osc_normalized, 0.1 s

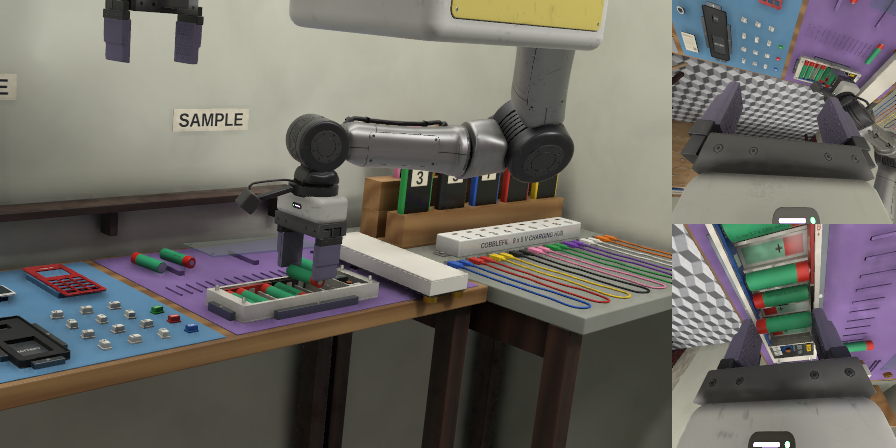R 317 -152 54, 0 0 -100, 100 -8 0, 64. L 420 52 333, 0 0 -100, 0 -100 0, 94. Base. Camera -563 778 405, 65 -73 -22, -73 -68 9

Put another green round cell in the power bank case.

[-0.004, 0.000, -0.005, 0.000, 0.000, 0.000, -0.15, 0.000, 0.000, 0.000, 0.000, 0.000, 0.000, -1.00, 0.000, 0.000, 0.000]
